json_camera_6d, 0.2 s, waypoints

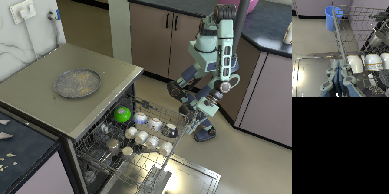R 223 173 1270, -58 81 7, -81 -58 8, 0. Camera 1539, 1 -74 -67
{"arm": {"position": [0.223, 0.173, 1.270], "rotation": [-0.107, 0.008, -0.994, -0.809, -0.582, 0.082], "gripper": 0.000}}

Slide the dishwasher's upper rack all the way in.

{"arm": {"position": [0.223, 0.205, 1.299], "rotation": [-0.111, 0.002, -0.994, -0.816, -0.571, 0.090], "gripper": 0.000}}
